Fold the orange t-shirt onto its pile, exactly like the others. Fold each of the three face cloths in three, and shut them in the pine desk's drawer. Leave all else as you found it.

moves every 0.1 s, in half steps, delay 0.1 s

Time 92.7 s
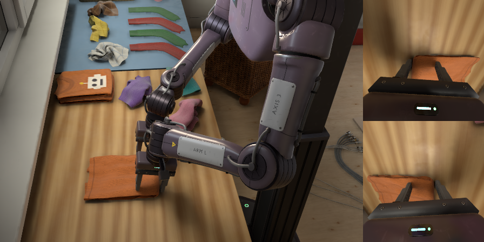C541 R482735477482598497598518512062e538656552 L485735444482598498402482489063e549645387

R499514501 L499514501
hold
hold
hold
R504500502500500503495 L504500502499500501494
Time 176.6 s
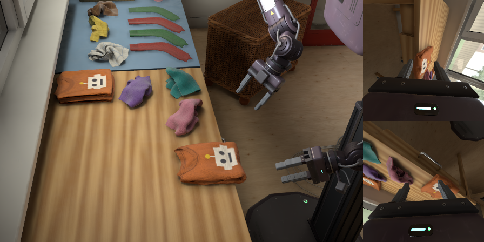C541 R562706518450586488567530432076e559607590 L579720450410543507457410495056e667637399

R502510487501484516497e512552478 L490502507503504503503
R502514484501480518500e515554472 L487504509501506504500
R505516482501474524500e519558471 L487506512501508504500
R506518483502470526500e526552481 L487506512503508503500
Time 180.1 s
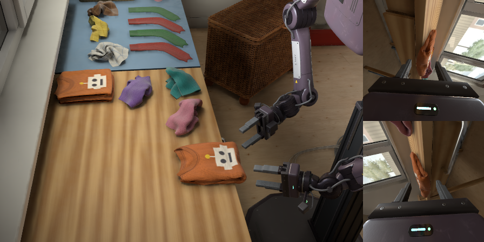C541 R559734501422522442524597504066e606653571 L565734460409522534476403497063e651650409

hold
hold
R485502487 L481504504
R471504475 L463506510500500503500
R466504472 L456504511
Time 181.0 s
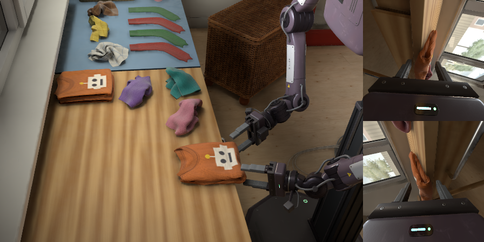C541 R550736494422521441524597503066e603654565 L555736463408521534477403496063e645653413

R486502488 L481502506
R492502491 L487500504
R495502494 L493502501
R497500497
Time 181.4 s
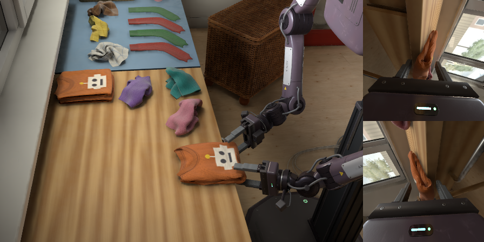C541 R547737491422522441524597504066e602654562 L551737464408521534477403497063e642654415

hold
R501498501499500501481 L501498501500500500484
hold
R501500499 L503500500
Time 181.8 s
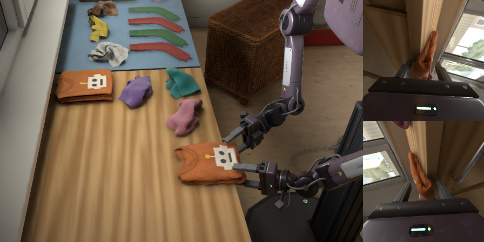C541 R546737491422521441524597503066e602655562 L550737464408521534477403497063e641654416

hold
R503500500
hold
R501500501500500500483 L501498501500500500483
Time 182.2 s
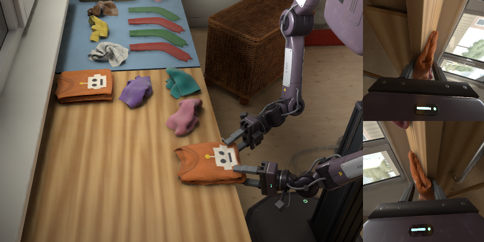C541 R546737491422521441524597503047e602655561 L550737464408521534477403497047e642654416

hold
L500500500
hold
hold
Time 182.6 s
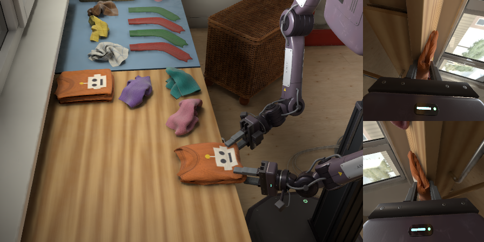C541 R546737491422521441524597503030e602655561 L550737464408521534476403497030e641654416

R503498500501500501490 L503498500500500500490
R503498500501500501490 L503498500500500500490
R501500501500500500495 L503500500500500500495
hold
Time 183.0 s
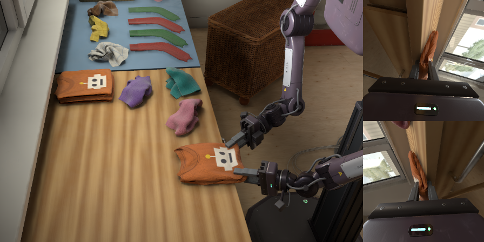C541 R546737491422521441523597504020e602655561 L550737464408521534476403497015e642654415

hold
hold
R501498499500500500493 L500498500499500501492
R501498499500500500493 L500498500499500501492
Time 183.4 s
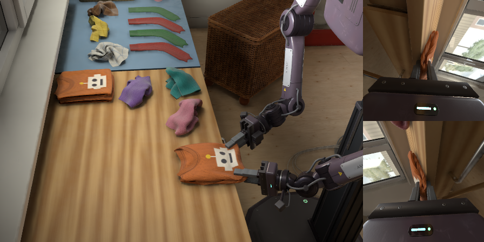C541 R546737491422521441524597503010e602655561 L550737464408521534476403497010e641654416

L501500501500500500495
L503500500500500500495
hold
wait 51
R497486500500500497500 L497484500502500496500
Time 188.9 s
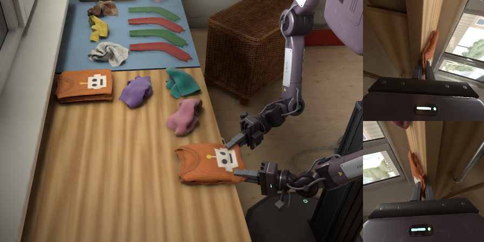C541 R546737491422521441524597504009e602655561 L550737464408521534477403497008e641654416

R494472500500500494500 L494470500503500494500
R492466500500500494500 L492466500502502493500
R492466500500500494500 L492466500500502494500
R489464500502500496500 L490466498500500494500
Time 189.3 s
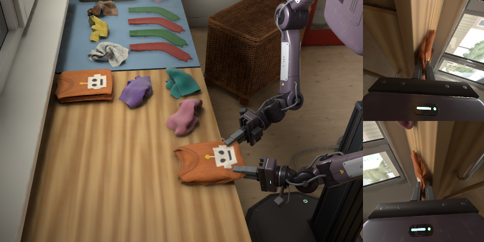C541 R545732491423524441527596504009e598652568 L549732464409524535473404496008e643652410

R487464498502500496500e469478532 L490464498502500493500
R487464498500500494500 L487462498502500493500
R484462498500500492500 L484462498502500493500
R482462498502500493500 L482462498502500493500
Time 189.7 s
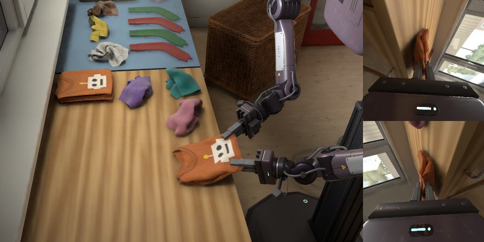C541 R542724491424528442532595505009e591646578 L545724463411529535467406495008e644648401

R480460497500500494500 L480460497500500494500
R480460497500500494500 L479460495500500494500
R479460498502500493500 L477460496502500493500
R477460496500500492500 L477460496502500493500
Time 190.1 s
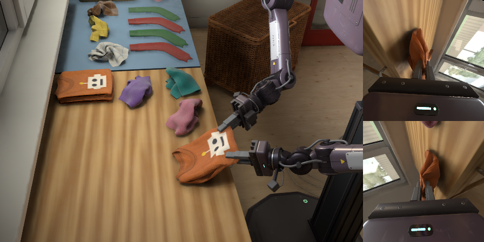C541 R537716490425532442536593505009e588642583 L541716463412533535463407495008e643646396

R476458498499500493500 L476460495502500493500
R476460498500498494500 L477460496502500493500
R477460496502498493500 L477460496502500493500
R477460496500500494500e478472515 L477460496500500494500
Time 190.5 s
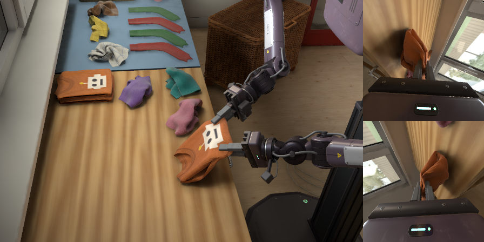C541 R531707489428537442542591506009e583634589 L535707462414538535458410493008e641643391

R477460496502500496500 L476458495500502494500
R476458498502500496500 L476458495
R476458498 L476458495500500497500
R476458498500500497500 L477458496502500496500
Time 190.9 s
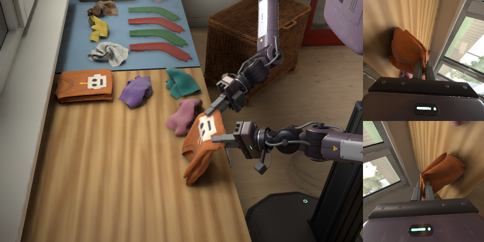C541 R526699489429540442545589507009e580630592 L530699461416540536455411494008e639641388

R475458496500500497500 L476458495502500496500
R476460498500500497500 L476460495500500497500
R477460496502500496500 L477460496500500497500
R479462498502500496500 L480462497502500496500
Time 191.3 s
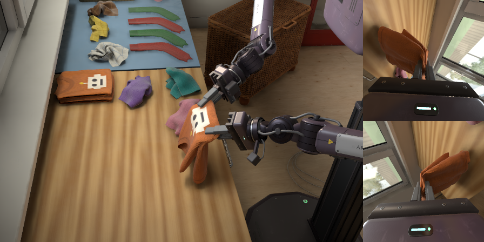C541 R521690488430542442547588507009e578625595 L525690460417542536453412493008e636639385

R482464498500500497500 L480464497502500496500
R484466498 L483468497
R484470498 L484470498
R486470497 L486470500
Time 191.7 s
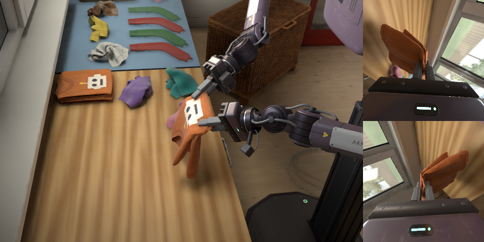C541 R516683487431544443549587507009e576621597 L520683459418544536450414492008e633638383

R487472498 L487472498
R489474500 L489474497
R489476500 L489476497
R494484500e490490501 L496484498
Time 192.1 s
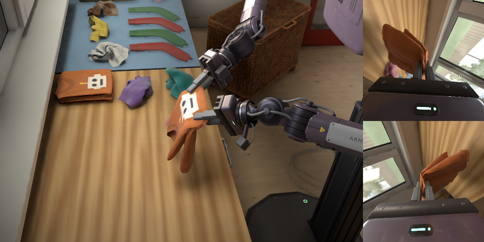C541 R513677487431544443549587507009e575619598 L516677458418544536451413492008e631637382

hold
L503498500
hold
hold
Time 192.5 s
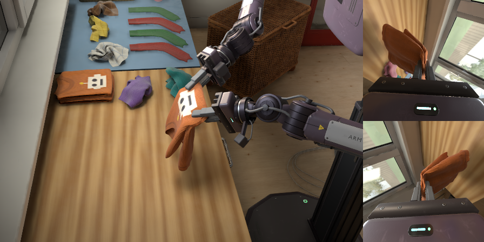C541 R511675487431544443549587507009e574617598 L515675458418544536450413492008e630637382

hold
hold
R504500499
hold
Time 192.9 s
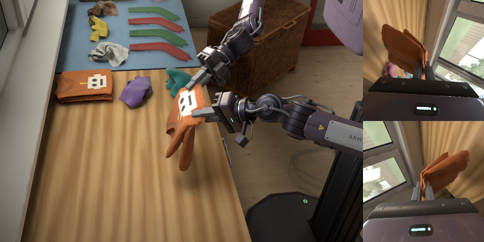C541 R512675487431544443549587507009e574618598 L515675458418544536450413492008e630637382

hold
hold
hold
hold
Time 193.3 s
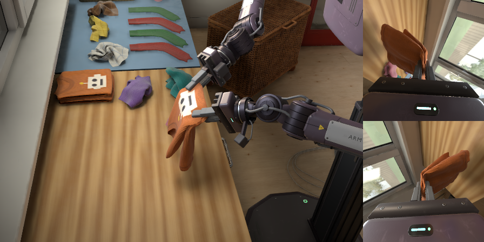C541 R512675487431544443549587507009e574618598 L515675458418544536450413492008e630637382

hold
hold
hold
hold
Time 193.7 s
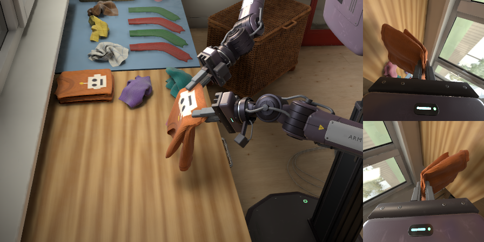C541 R512675487431544443549587507009e574618598 L515675458418544536450413492008e630637382

hold
hold
B500498500
B502493500
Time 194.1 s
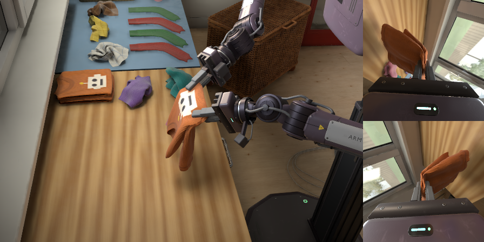C541 R512675487431544443549587507009e574618598 L515675458418544536451413492008e630637382

B504485501
B506476501
R500500508499500499500 B508468501
R500498508 B510461501
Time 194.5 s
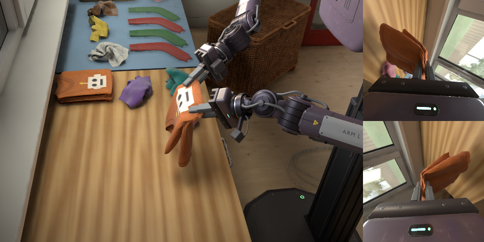C541 R509675493431544443549587508009e571618604 L513675465418544536451413492008e628637388

B511455501
B512450501
B514446502
B515442502
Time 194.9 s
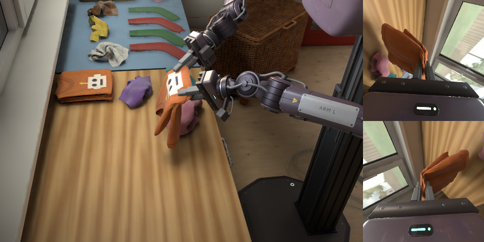C541 R501675513431544442549587507009e564617622 L505675485418544536451413492008e621637406

B515439502
R501500504 B516437502
B516436502
B516437502
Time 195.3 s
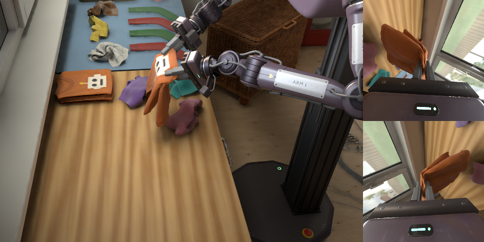C541 R490675538432544442549587508009e552618647 L494675510417544535451413492008e611637431

B515439502
B515441501
B514444501
B513449502
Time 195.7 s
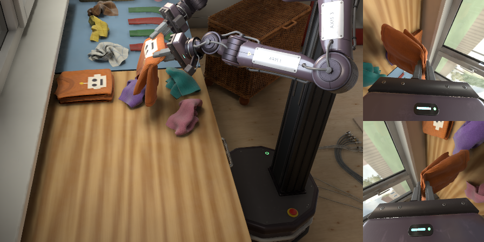C541 R480675563432544441549587508009e541617672 L484675535417544535451413492008e601637457

B511455502
B509461501
L504498496500500500500 B508468501
L504498496 B506475501
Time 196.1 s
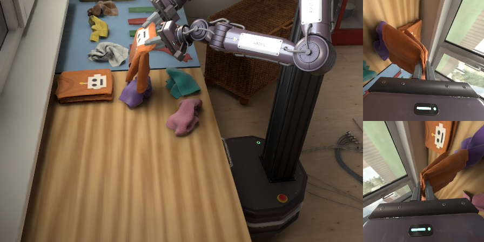C541 R472675581432544441549587508009e532618692 L476675553417544534451413492008e594637477

B504483500
B502491500
hold
hold
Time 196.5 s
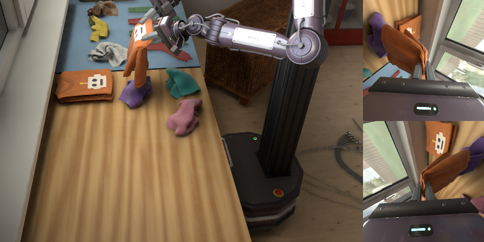C541 R469675587433544441549587508009e529618699 L474675559417544534451413492008e590637484

hold
hold
hold
hold
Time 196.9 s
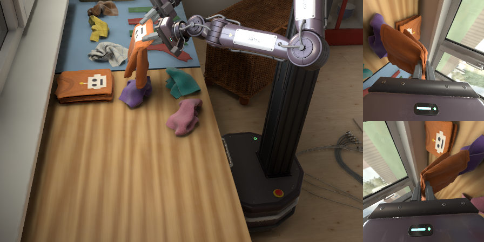C541 R470675586432544441549587508009e529618699 L474675558417544534451413491008e590637484

hold
R504496499
Re499506501 L504496499e497510497
Re498512504 Le496516496
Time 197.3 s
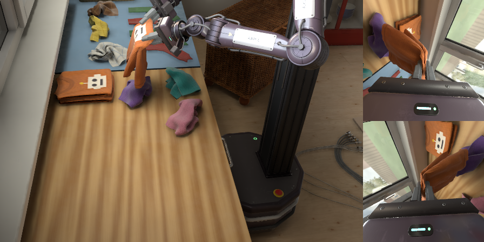C541 R470675586432544441549587508009e529618699 L474675558417544534451413492008e590638484

Re498516507 Le495520494
Re498516507 Le493522493
R501498501e498520507 Le493528493
Re500522508 L501496501e492530491
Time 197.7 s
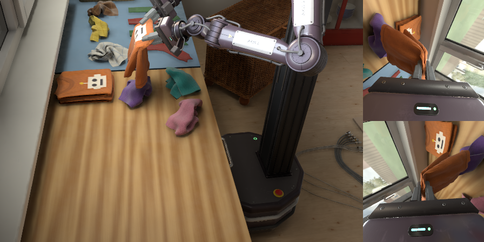C541 R470675586432544441549587508009e529622701 L474675558417544534451413492008e590643483

Re500522508 Le492532491
Re497522508 Le492532491
Re498524507 Le490532493
Re498524507 Le490532493
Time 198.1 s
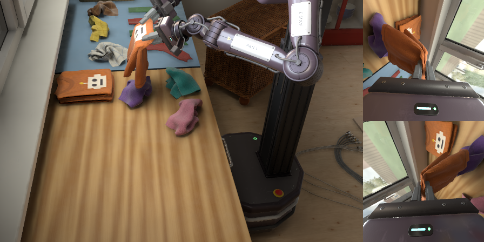C541 R470675586432544441549587508009e529626703 L474675558417544534451413491008e589648481

Re497524506 L503500500e488532493
Re497522506 Le489530494
Re497518503 Le489526497
R503500500e497516503 Le489522497
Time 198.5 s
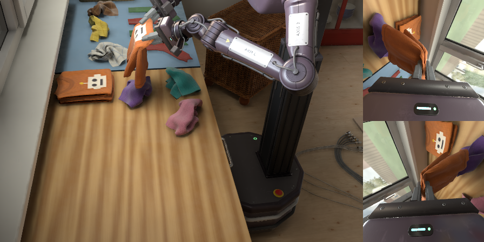C541 R470675586432544441549587508009e529631704 L474675558417544534451413492008e587654479

Re497512500
L501500501
Re499506499 Le496508501
hold
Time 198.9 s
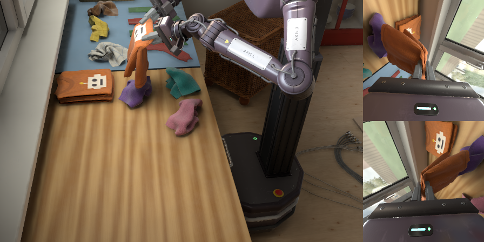C541 R470675586432544441549587508009e529633705 L474675558417544534451413492008e586658479

L503500500
hold
hold
hold
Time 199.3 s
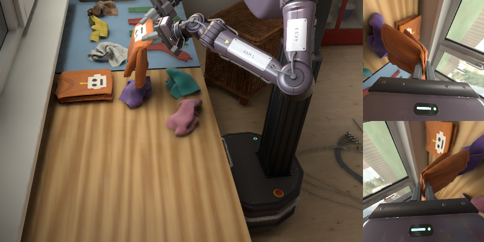C541 R470675586432544441549587508009e529634705 L474675558417544534451413492008e586658479

hold
hold
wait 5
R472504505 L473502506
R440508509 L442506511
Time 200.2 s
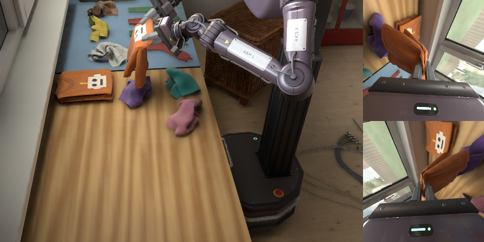C541 R469675586433544441549587508009e529634705 L473675558417544534451413492008e586658479

R426508512500502503500 L429510512499502501500
R429508512 L432510512
R436508511 L439508511500502503500
R439506508500502503500 L442506508
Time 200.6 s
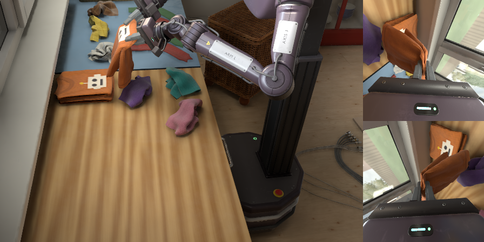C541 R453677589431543442548587508009e526634703 L457677561417543535451413492008e575664486

R439506505e478504479 L442506502500500503500
R439506502e475502477 L442508502
R441508501500502503500e475504474 L442508500
R442508497 L444508495499502501500
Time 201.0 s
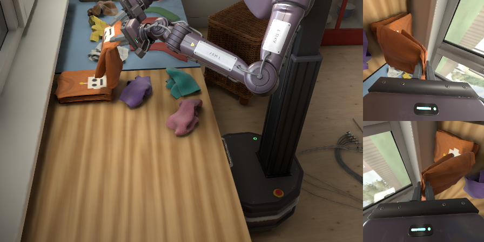C541 R437680590430542442547588507009e521635697 L442679562416542535453412493008e563666493

R445508494 L446508493
R446508493500500503500 L448508491500500503500
R446508493 L447508490
R445508491500500503500 L447508490500500503500
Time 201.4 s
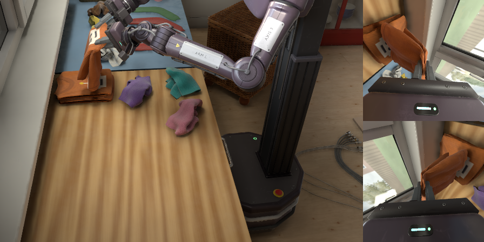C541 R426682588429541442546589507009e517637693 L431682561416541535454411494008e557665497

R445508491498500504500 L448508491500500503500
R449510493 L448510491500500503500
R453508494500500503500 L451508491500498503500
R456506494 L456506492500498503500
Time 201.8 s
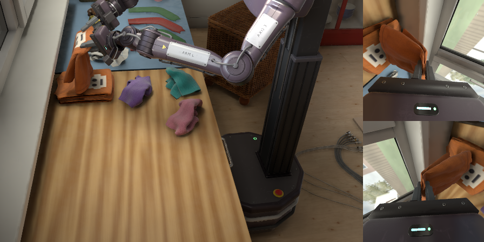C541 R413684587429539442544590506009e512639685 L418684559415539535456410494008e549663502

R461506493500502503500 L461506493500500503500
R463504493 L465504495
R468502495500500503500 L469504493499500501500
R472502496500500503500 L473502495
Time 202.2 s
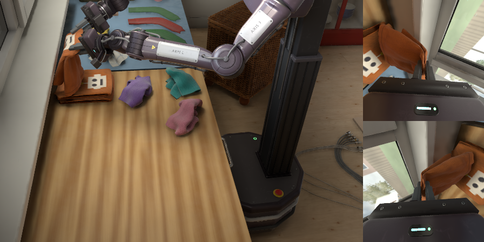C541 R403686585428538442542591506009e508640676 L408686557414538535458410494008e541660507

R475502496 L473502495500500503500
R477500496 L475502496
R479502495500500503500 L479500495
R480502497 L483500497
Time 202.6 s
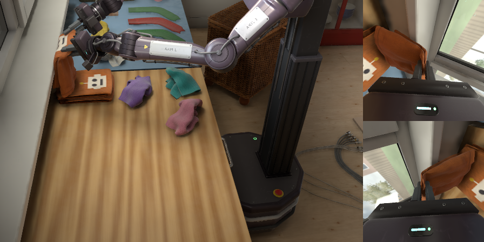C541 R398687584427537442541591506009e506640672 L403687556414537535459409494008e537658510

R484500498 L485500495
R487496498 L489500497499500501500
hold
R500498500 L501498499
